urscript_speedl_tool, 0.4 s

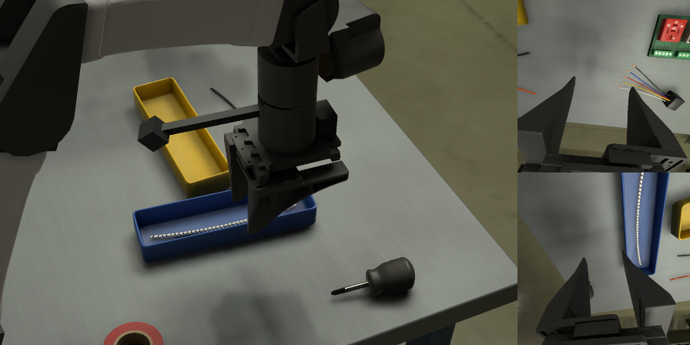R -12 638 619, 0 100 -1, -33 1 94, 49. L -126 623 1093, -4 100 -6, -31 4 95, 75. Camera 1553, 0 69 73, 100 0 0

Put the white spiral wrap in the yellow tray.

speedl(in_tool([0.016, 0.132, 0.058, 0.00, 0.01, 0.02]), a=5) # right
rq_move(99) # right
speedl(in_tool([0.000, 0.000, 0.000, 0.00, 0.00, 0.00]), a=5) # left
rq_move(0) # left
